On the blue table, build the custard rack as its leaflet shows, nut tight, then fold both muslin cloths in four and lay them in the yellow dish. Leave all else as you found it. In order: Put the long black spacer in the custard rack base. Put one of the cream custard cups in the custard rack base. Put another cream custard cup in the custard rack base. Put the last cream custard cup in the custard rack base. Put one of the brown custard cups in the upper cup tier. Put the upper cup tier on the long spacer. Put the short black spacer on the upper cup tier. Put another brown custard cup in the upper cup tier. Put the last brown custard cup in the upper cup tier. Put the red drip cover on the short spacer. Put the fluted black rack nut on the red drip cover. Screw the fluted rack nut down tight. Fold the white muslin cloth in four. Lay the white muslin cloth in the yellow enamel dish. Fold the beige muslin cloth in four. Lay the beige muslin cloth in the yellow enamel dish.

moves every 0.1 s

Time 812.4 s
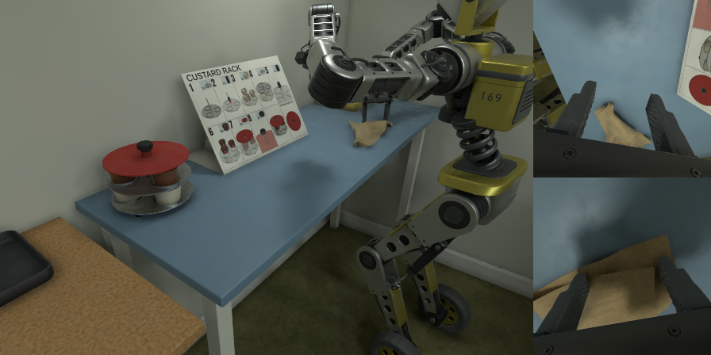C528 R606617579505600501600495503073e662530606 L539572498508598516448491585054e532542421

hold
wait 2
R500501500
R500502500
R500503500499500499500
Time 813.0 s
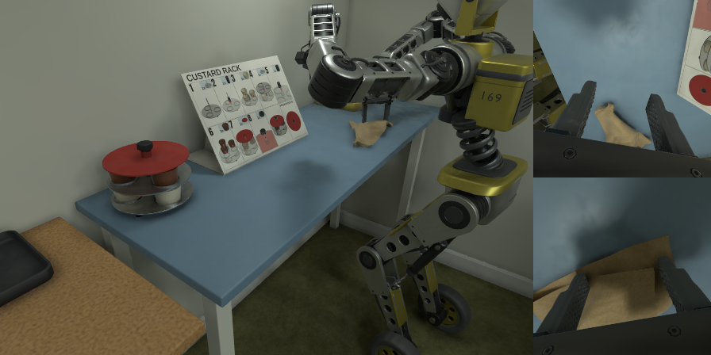C528 R606617579505600500600495503073e662530606 L539572498508598516448491585054e532542421

R500503499
R500503499
R500503500
R500504500
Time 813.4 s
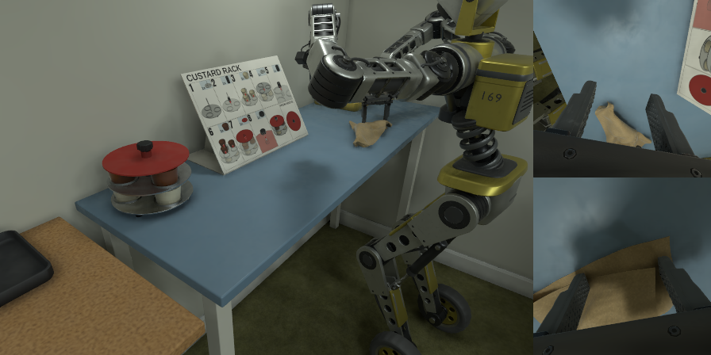C528 R606618579505600500600495503073e662531606 L539571498508598516448491585054e532542421

R500500500
hold
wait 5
R500501500
R501502500
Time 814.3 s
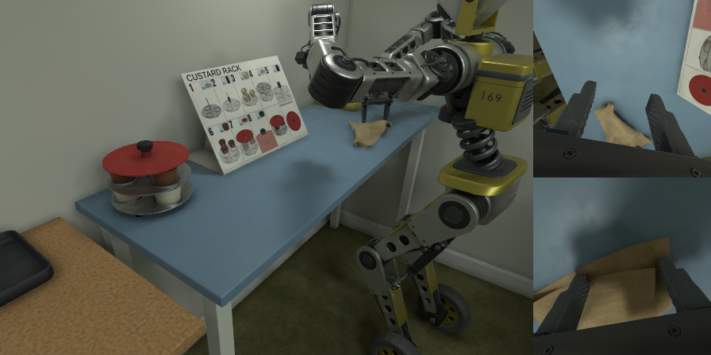C528 R606618579505600500600495503073e662531606 L539572498508598516448491585054e532542421

R501503500
R500503500500500500497
hold
R499502500500500499494
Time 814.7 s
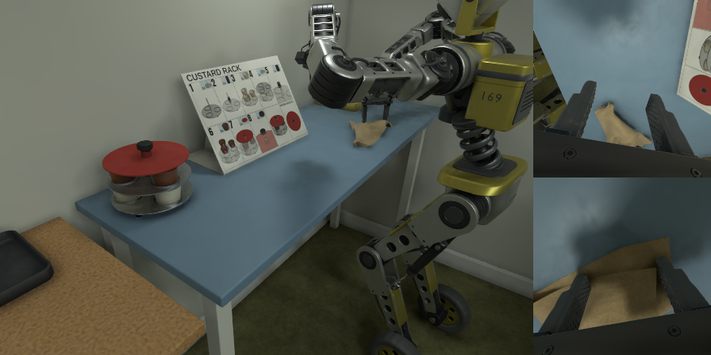C528 R606618579504600500600496503070e662531606 L539572498508598516448491585054e532542421

R499502500
R499503500500500499496
R499503500
R499502500500500499497
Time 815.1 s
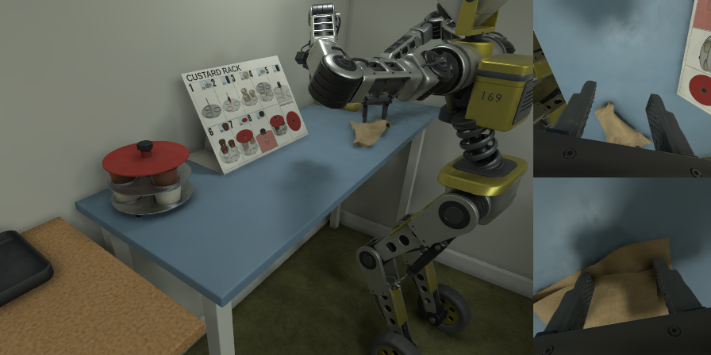C528 R605618579505600500600495503063e661531606 L539572498508598516448491585054e532542421

R498502500
R498503500500500499497
R498503500
R499502500500500500497
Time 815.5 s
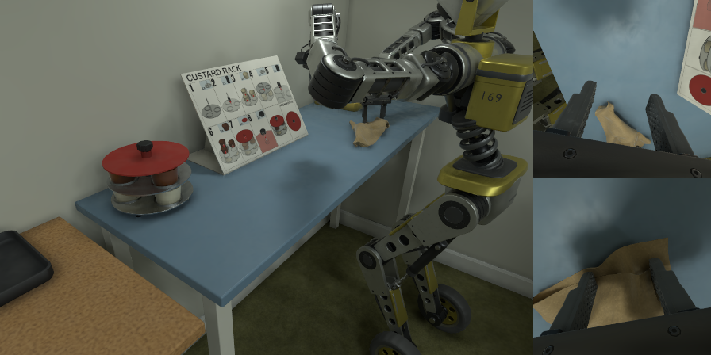C528 R604618579505600500600495503056e660531606 L539572498508598516448491585054e532542421

R498502500
R498502500500500499497
R498503500
R499503500500500499497
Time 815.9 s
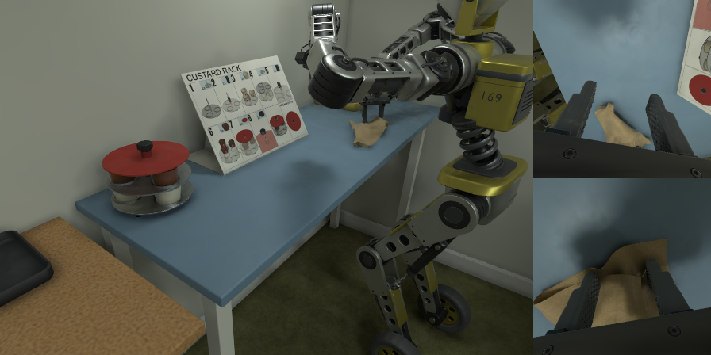C528 R603618579505600500600495504050e659531606 L539572498508598516448491585054e532542421

R498502500
R498502500500500499496
R498503500
R499503500500500500497
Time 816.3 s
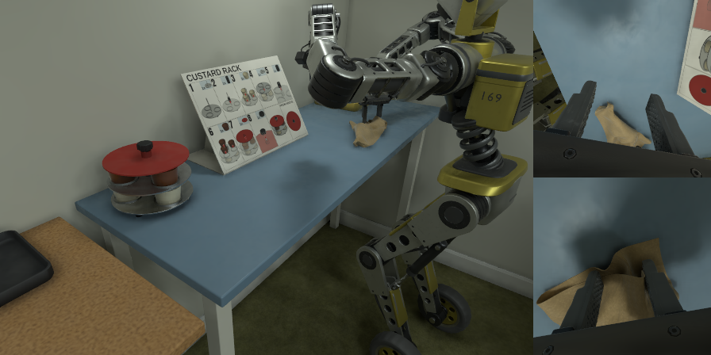C528 R603618579505600500600495504042e659531606 L539572498508598516448491585054e532542421

R499502500
R499502500500501499497
R498502500
R498502500
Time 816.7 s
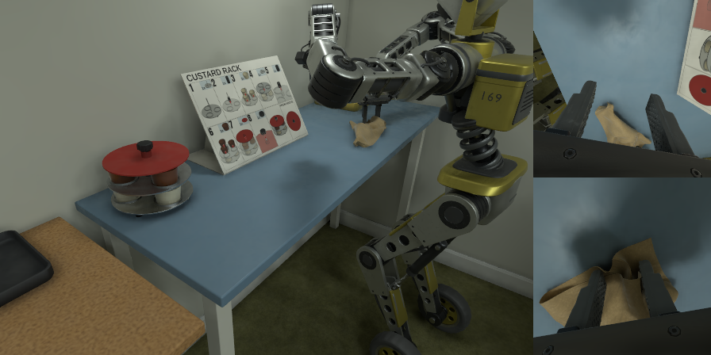C528 R602618579505600500600495503036e658531606 L539572498508598516448491585054e532542421

hold
hold
R500502500
R500502500500500498500
R500501500500500495500
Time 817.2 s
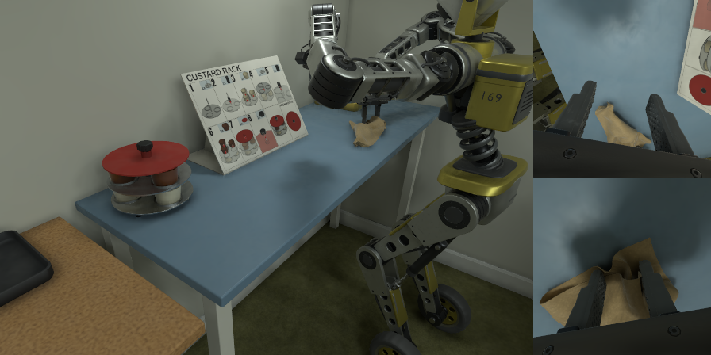C528 R602618579506600500600494503036e657532605 L539572498508598516448491585054e532542421

R500500500500500493500
R500501500500500492500
R500501500500500492500
R500501500501500493500
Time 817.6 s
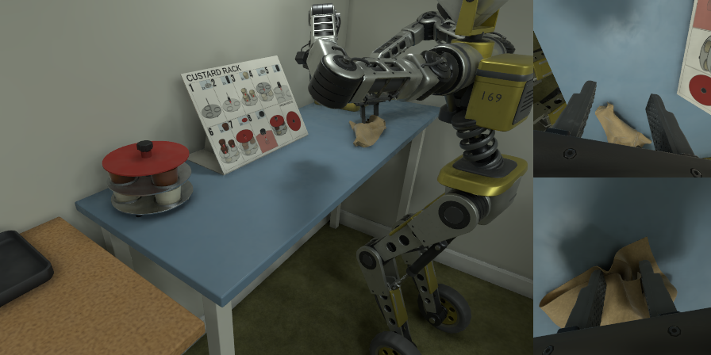C528 R601618579517599500599483503036e652532604 L539572498508598516448491585054e532542421

R500502500501499493500
R500501500500500492500
R500501500500500492500
R500502500500500493500
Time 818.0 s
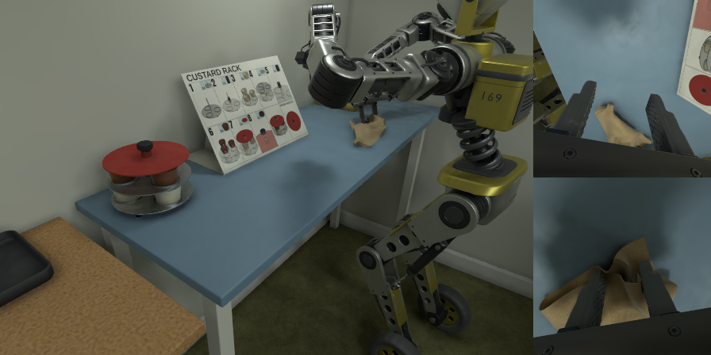C528 R601617579527596500596473503036e647532602 L539572498508598516448491585054e532542421

R500502500500500495500
hold
hold
R500501500500500503500
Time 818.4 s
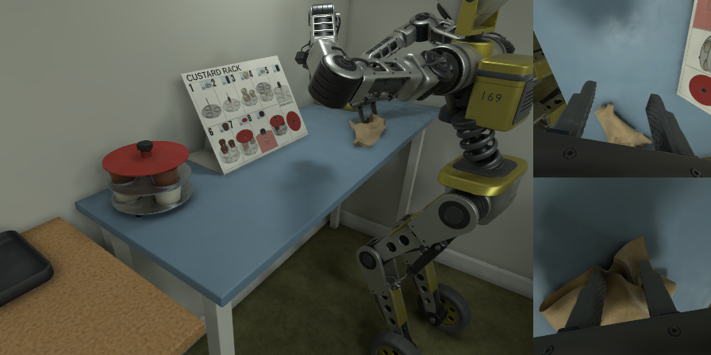C528 R601617579531595500595469503036e645533601 L539572498508598516448491585054e532542421

R500500500500500507500
R500499500500500509500
R499498500500500509500
R499497500499500508500
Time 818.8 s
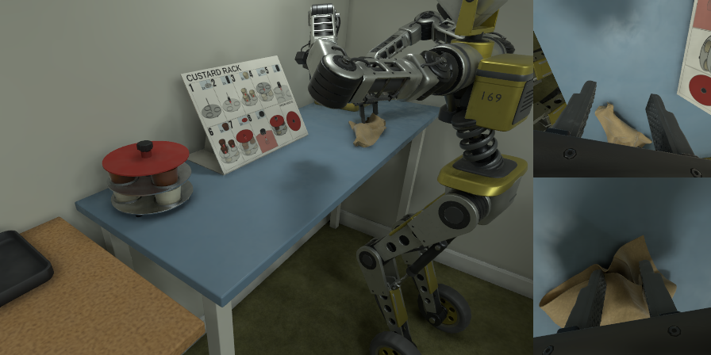C528 R601616579521598501598479503036e651531603 L539572498508598516448491585054e532542421

R499497500499500508500
R499497500500500509500
R500497500500500508500
hold
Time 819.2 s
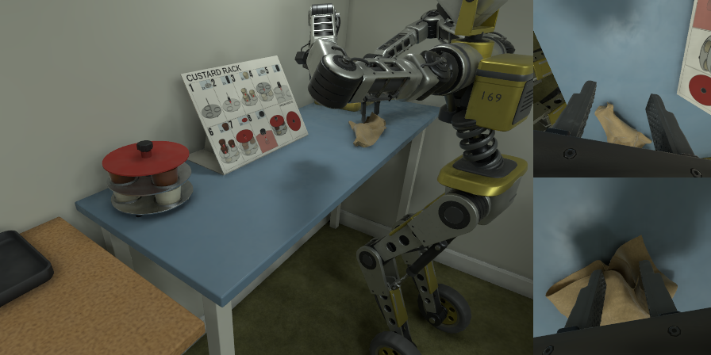C528 R601615579506600500600494503036e657530605 L539572498508598516448491585054e532542421

R500499500500500501500
hold
hold
R501499500500500500497
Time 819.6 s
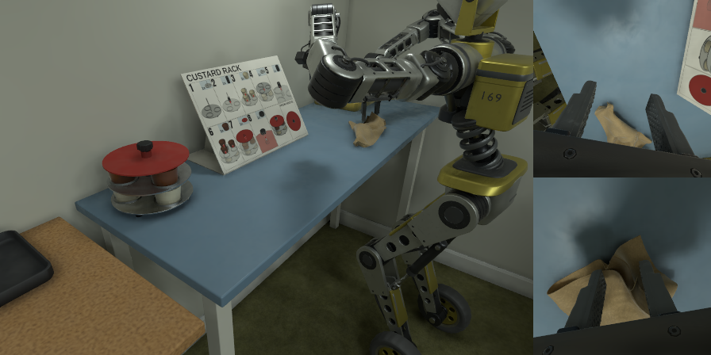C528 R601615579505600500600495503036e658530605 L539572498508598516448491585054e532542421

R502498499500500500495
R502498499
R502498499500500500496
R502498498
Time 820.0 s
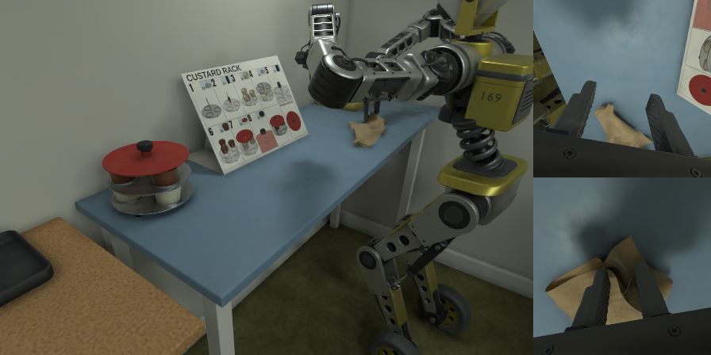C528 R602614578505600500600495503027e659529605 L539572498508598516448491585054e532542421

R502498498
hold
R500499500
R500500500500500500495
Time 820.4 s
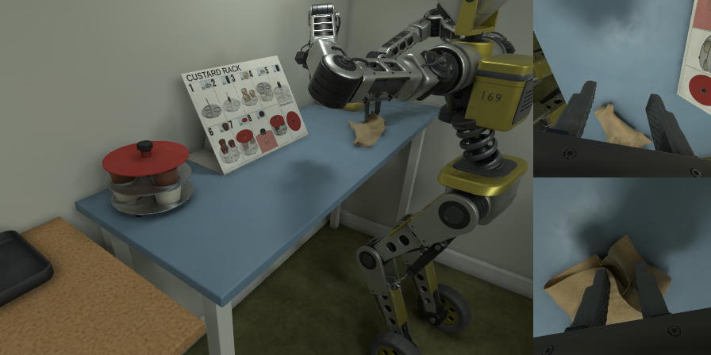C528 R602613578505600500600495503022e659529605 L539572498508598516448491585054e532542421

R500500500
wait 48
R500500500500500500495
hold
hold
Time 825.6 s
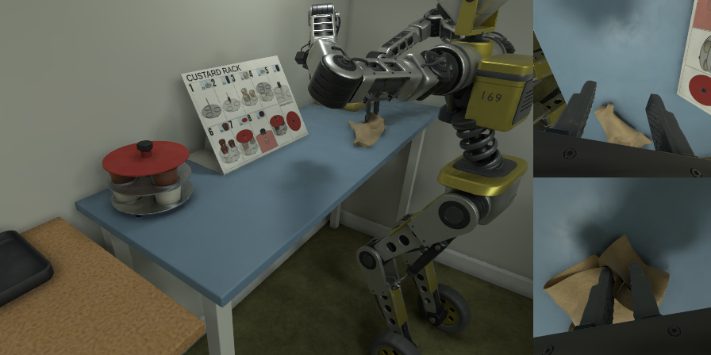C528 R602613578505600500600495503017e659529605 L539572498508598516448491585054e532542421

hold
hold
hold
hold
hold
hold
hold
hold
hold
hold
hold
hold
hold
hold
hold
hold
hold
hold
hold
hold
hold
hold
hold
hold
hold
hold
hold
hold
hold
hold
hold
hold
hold
hold
hold
hold
hold
hold
hold
hold
hold
hold
hold
hold
hold
hold
hold
R500500500500500500495
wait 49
R500500500500500500496
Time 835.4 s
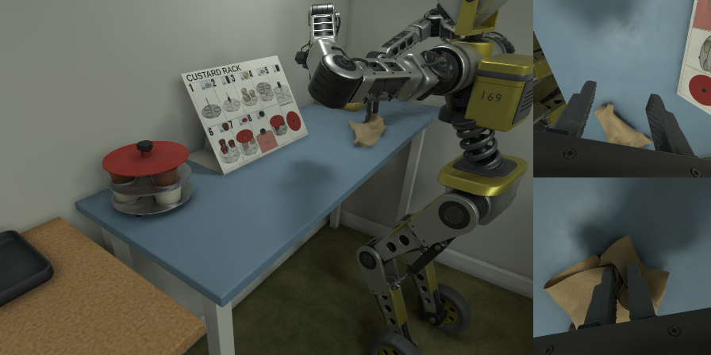C528 R602613578505600500600495503012e659529605 L539572498508598516448491585054e532542421

hold
hold
hold
R500500500500500500495
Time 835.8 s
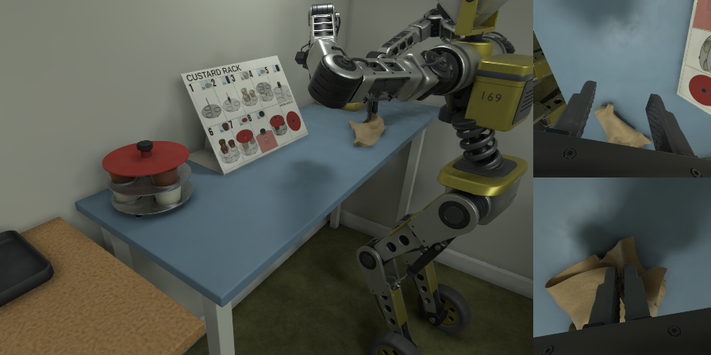C528 R602613578505600500600495503002e659529605 L539572498508598516448491585054e532542421

hold
hold
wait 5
R501495501500501501500
R502490501500502501500
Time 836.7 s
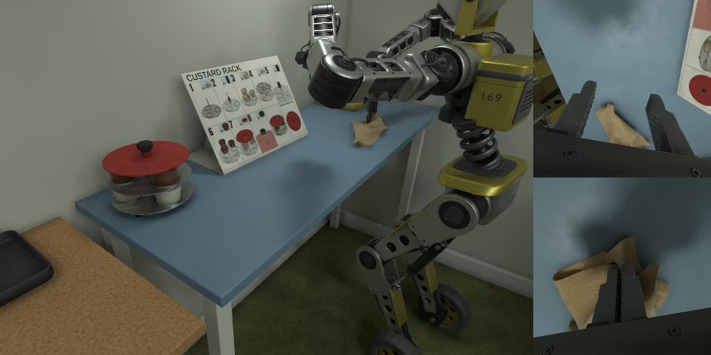C528 R602612578505600500600495503002e660529605 L539572498508598516448491585054e532542421

R503486501500503501500
R504483501500503502500
R504481502499503502500
R503481502500503502500
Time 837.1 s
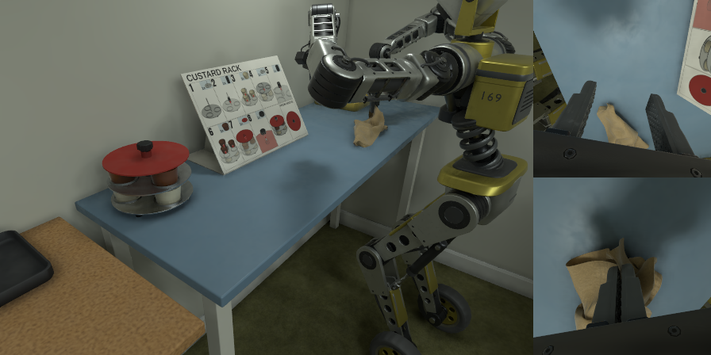C528 R604605579502600500600498498002e665525605 L539572498508598516448491585054e532542421

R503484502500503501500
R503486501500503501500
R502490501500502501500
R502493501500501501500
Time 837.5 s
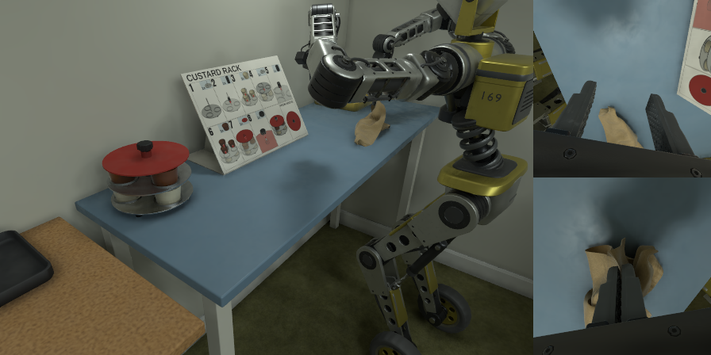C528 R605599579500600500600500494002e669523605 L539572498508598516448491585054e532542421

hold
R500499500
hold
hold
R499494499500496500500 L502497503501499499500
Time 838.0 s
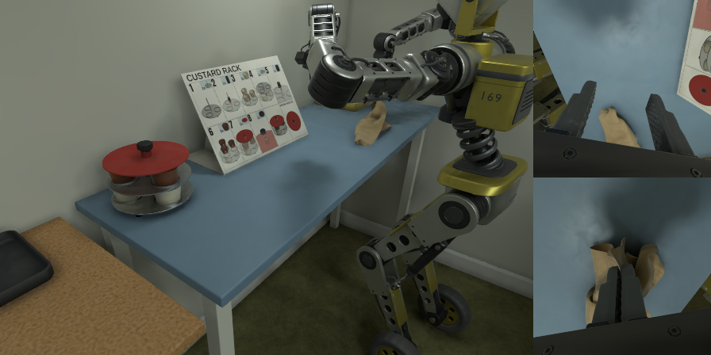C528 R605598579500600500600500494002e669522605 L539572498508598516448491585054e532542421

R498487498500491500500 L504494507501499498500
R497482497500487500500 L505492510502499497500
R497479496500484500500e499490496 L506491511502498497500
R496477496500482500500 L507490512502498497500
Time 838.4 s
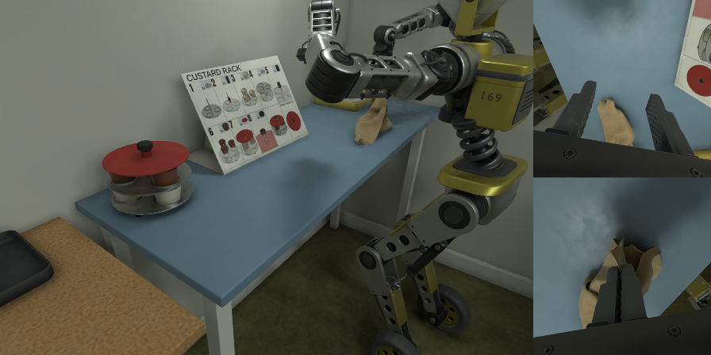C528 R604592578500600500600500509002e669520604 L541569501511598518446491584054e530539424

R496477496500482500500 L508489512503498496500
R496477496500482500500 L507490512503498496500
R496477496500482500500 L506490512502498497500
R496477496500483500500 L507490512502498497500
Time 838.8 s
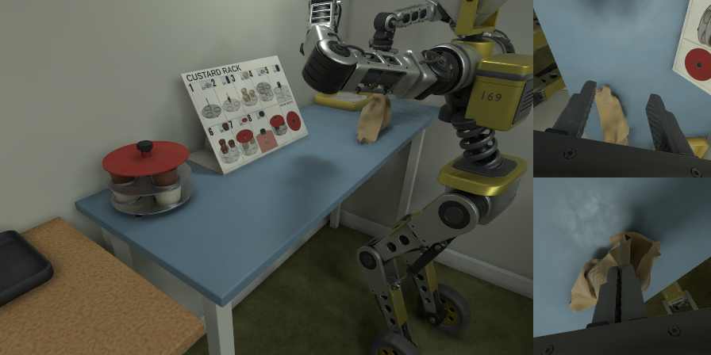C528 R602580576500600500592500539002e669516603 L544564507516596522442491581054e529535427

R496477497500483500500 L507490513503498496497
R495479498500483501500 L507490512503498496500
R495482498499483503500 L507489512502498497500
R496484499498483504500 L507489512502498497500
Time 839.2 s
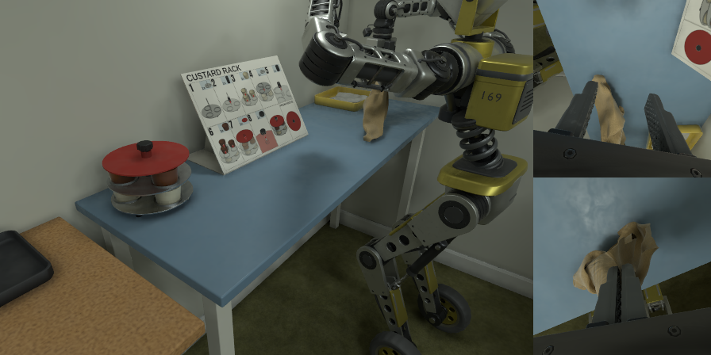C528 R600572575499600500581501559002e668515602 L547560512520594526440491579051e528532431

R496485499497483505500 L507490513503498496500
R496487499497483506500 L506490512503498496500
R495487499498484506500 L506489512502498497500
R495487499497484506500 L507489512502498497500
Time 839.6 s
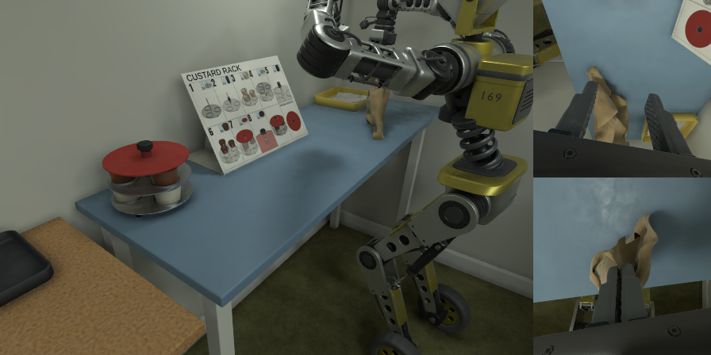C528 R598565575490599494560510580002e671516603 L550554518525592530437492577051e527529435

R496486499497484506500e505502501 L507490512503498496500
R496486499497484506500e505501500 L507490512503498496500e500492506
R495486499498483506500 L507490512503498496497e501491506
R496487500498483506500 L506489512503498497500
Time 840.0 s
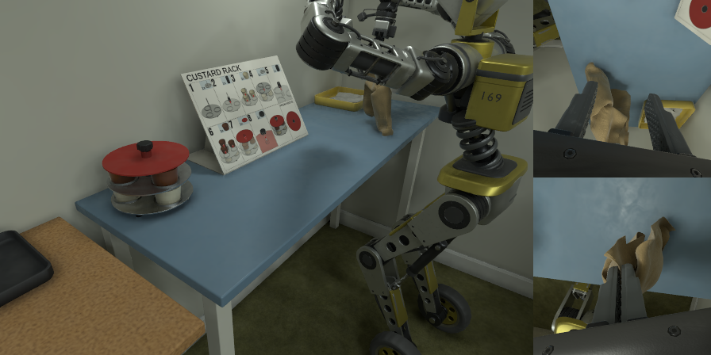C528 R596558574484598487536518591002e673517603 L554550523529589535434493575051e527526437

R496487500497484505500 L506490512502498497500
R496486499497484505500 L507490512502498497500
R496486499497483506500 L507490512502498496500
R496486500498483506500 L507489512503498496500
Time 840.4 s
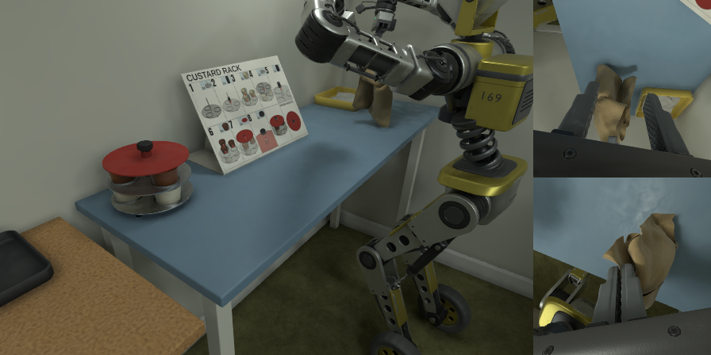C528 R595552574480596478511524596002e673519604 L556545529532587538431494572048e526523441

R496488500498484506500 L507489513503498497500
R496491500498485508500 L506489512503498497500
R496493501499486510500 L506490512502498496500
R496494501499486511500 L507490512502499496500
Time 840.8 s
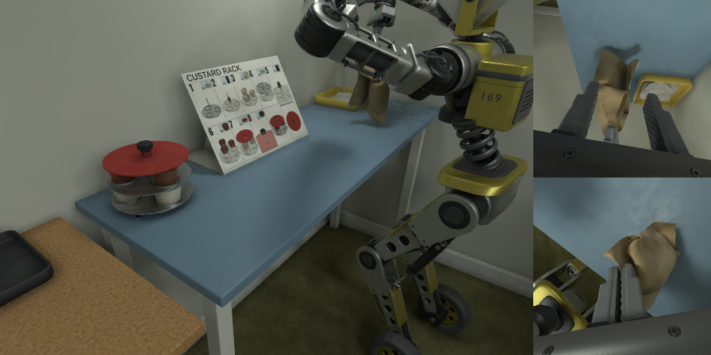C528 R593548574474592471485526595002e673522605 L559540534536583542429495570048e526521445

R496495500499487512500 L507489513503498497500
R496495500499487512500 L506489512503498497500
R497495500500486512500 L507489512503498496497
R496495501500487511500 L506490512502498496497
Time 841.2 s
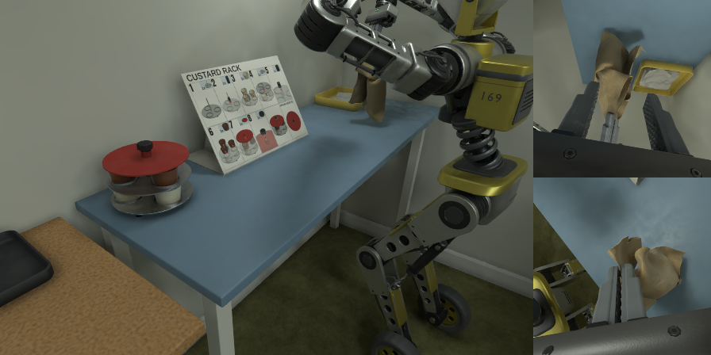C528 R591545575465586464461521590002e675527607 L562535539539579547426496568044e526518448

R496495501499487511500 L506490512502498497500
R497495501499486511500 L506489512503498497500e502493506
R497495500500486511500 L507489512503498496500e502493506
R497494500500487512500 L507489512502498496500e502494507
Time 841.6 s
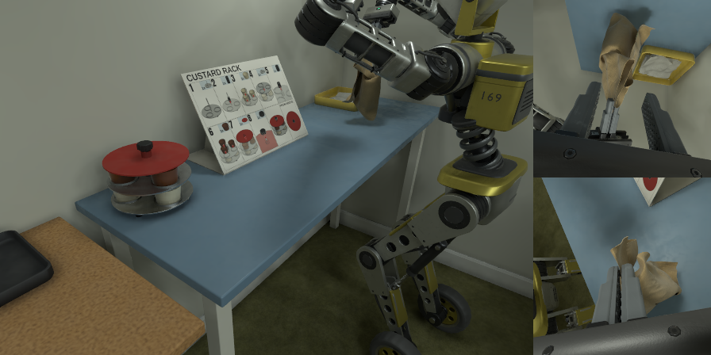C528 R590543575459580456440513579002e676531608 L565531545542575551424498565045e527516451

R497494501499487512500e502508502 L506490512502498497500
R498495501499488510500e501505501 L506491511502498497500
R498496500500490508500 L505491509502499497500
R498497500500492506500 L503493507502499498500
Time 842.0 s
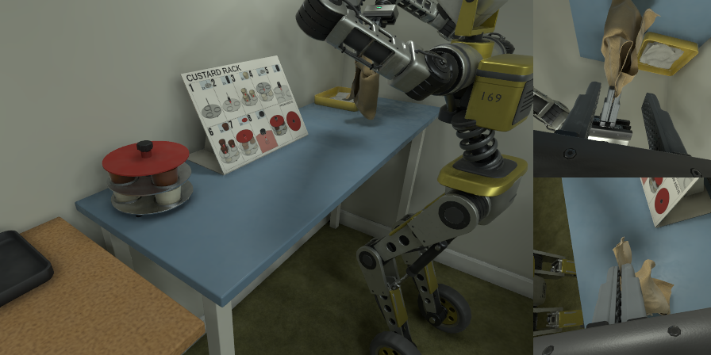C528 R589541575456573448426503567002e677534609 L568527550544572554423500563045e528513455

R498498500500494505500 L502496505
L502498502501500499500
hold
hold
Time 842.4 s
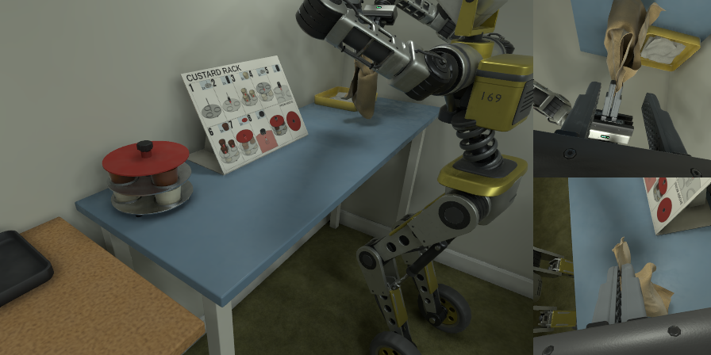C528 R588541575455571445422500563002e676535609 L569525551545571555422500563045e528513456

hold
hold
hold
hold
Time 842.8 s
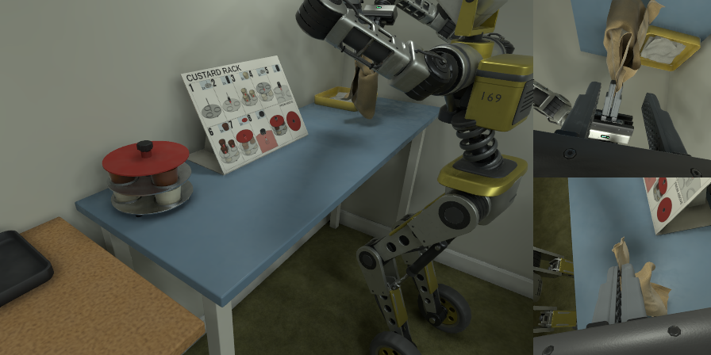C528 R588541575455571445422500563002e676535609 L569525551545571555422500563045e528513455

hold
hold
hold
hold
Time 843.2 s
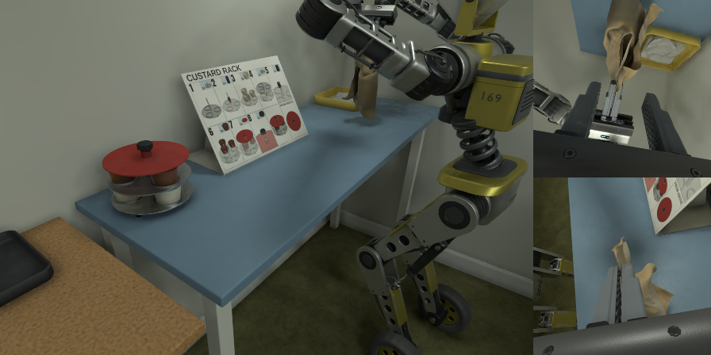C528 R588541575455571445423500563002e676535609 L569525551545571555422500563045e528513455

hold
hold
hold
hold
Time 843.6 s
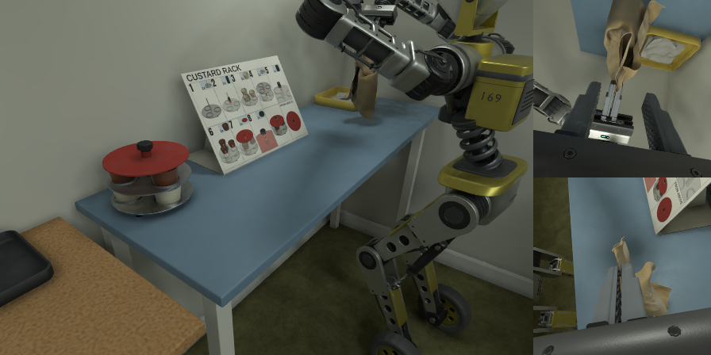C528 R588541575455571445423500563002e676535609 L569525551545571555422500563045e528513455

L503504505500500500497
L506509511500499500492
L509514516
L510516519500500500495
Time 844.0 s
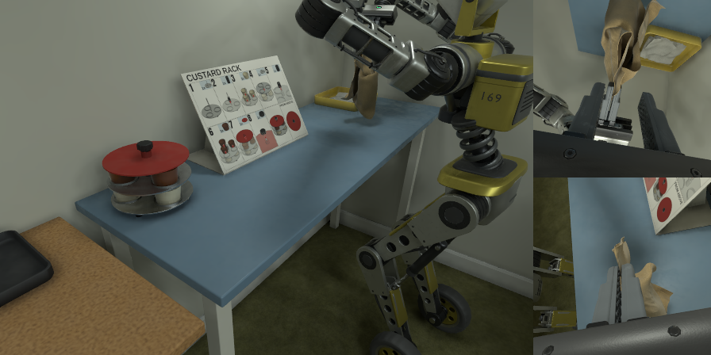C528 R588541575455571445423500563002e676535609 L571529555544571555422500562037e528513459

L511517520
L511517520500500500496
L510515518
L508513515
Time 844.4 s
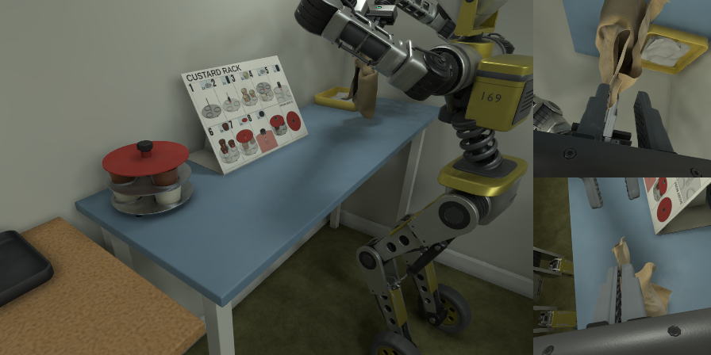C528 R588541575455571445423500563002e676535609 L576536564544571555422500563028e528512467

L506509511
L504506508
L502503504
L501501501
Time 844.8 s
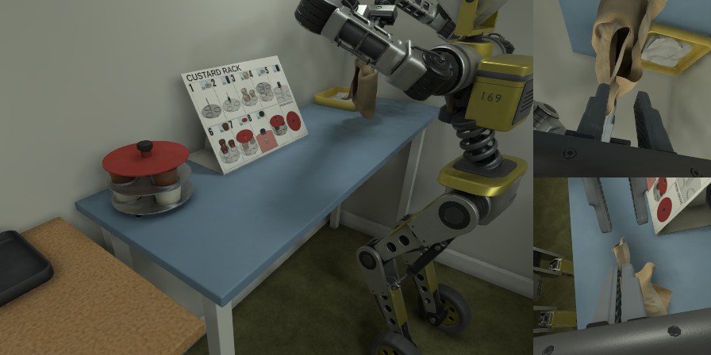C528 R588541575455571445423500563002e676535609 L578539567544571555422500563028e528512470

Le502496499
L500500500
hold
hold
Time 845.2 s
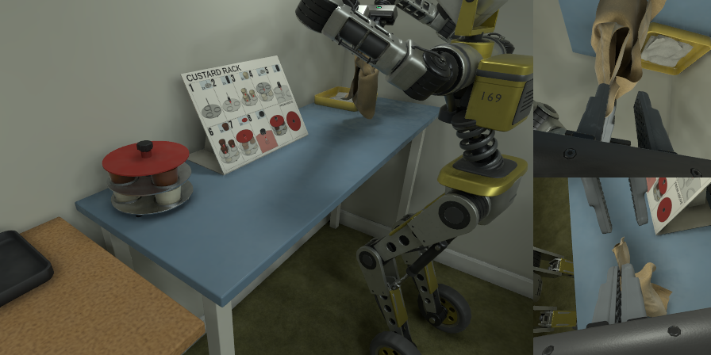C528 R588541575455571445423500563002e676535609 L578539567544571555422500563028e529511470

L501501502500500500495
L502503504
L503505505
L503506505
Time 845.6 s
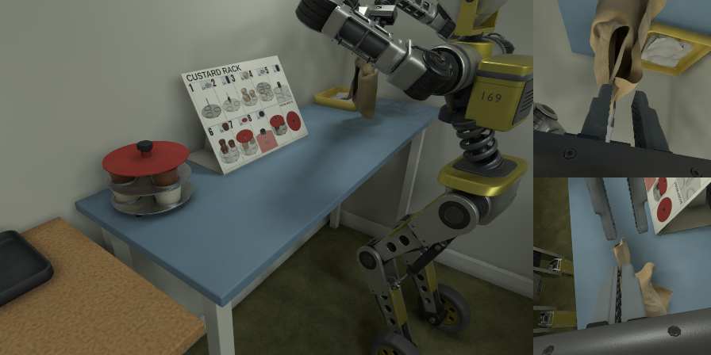C528 R588541575455571445423500563002e676535609 L579541569544571555422500563023e529511472

L504507505
L504507505
L504506505
L503505504
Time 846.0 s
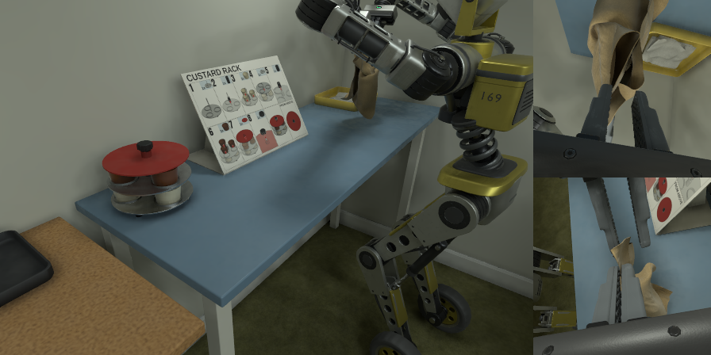C528 R588541575455571445423500563002e676535609 L581544571544571555422500563023e529511474

L502503503
L502502502
L501501502
hold
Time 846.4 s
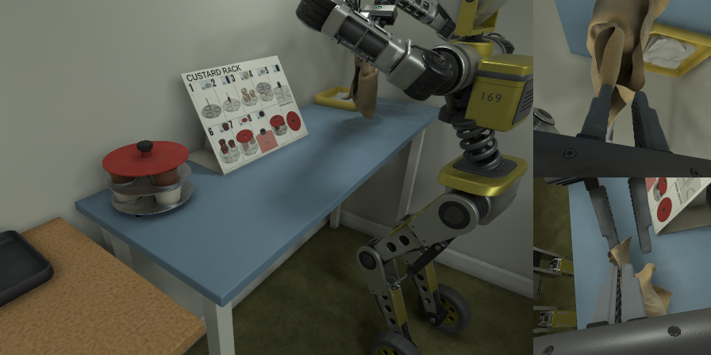C528 R588541575455571445423500563002e676535609 L581545572544571555422500563023e529512475

hold
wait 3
L500500499500500500495
L501500499
L501500499500500500495
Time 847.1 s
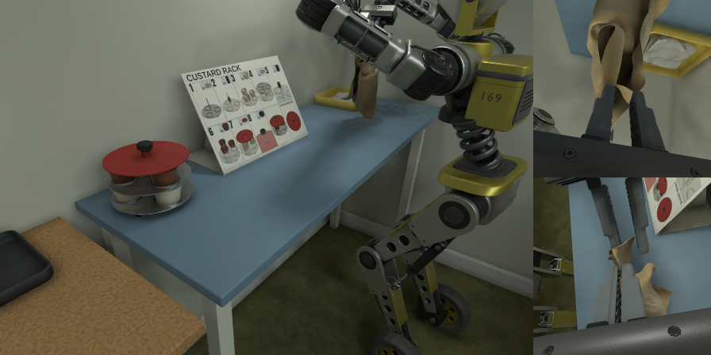C528 R588541575455571445423500563002e676535609 L582545572544571555422500563018e529512475

L502500499
L502500498500500500497
L502500498
L501500499500500500497
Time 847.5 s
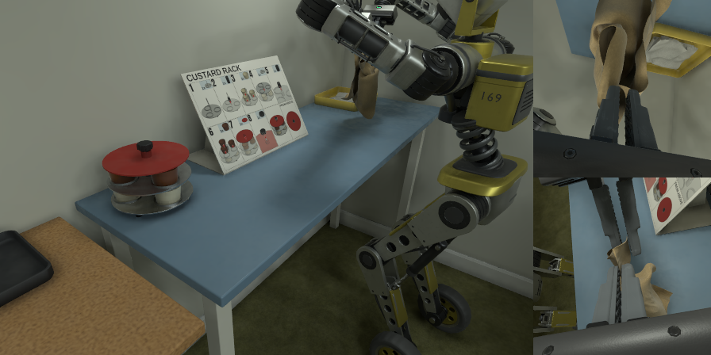C528 R588541575455571445423500563002e676535609 L582545571544571555422500563008e529511475

hold
hold
hold
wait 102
R500500500500500500509
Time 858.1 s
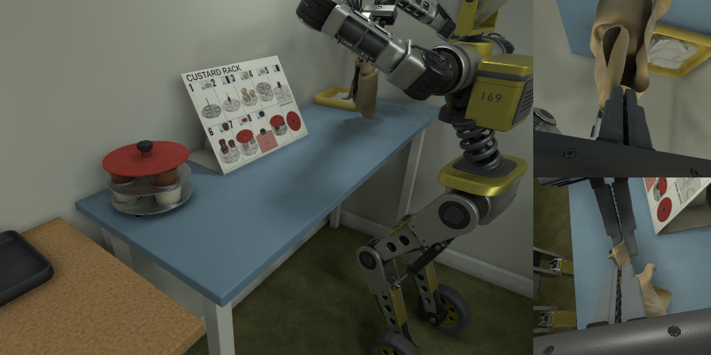C528 R588541575455571445423500563002e676535609 L582545571544571555422500563002e530511475

hold
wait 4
L500500499
L500501498
L499503497
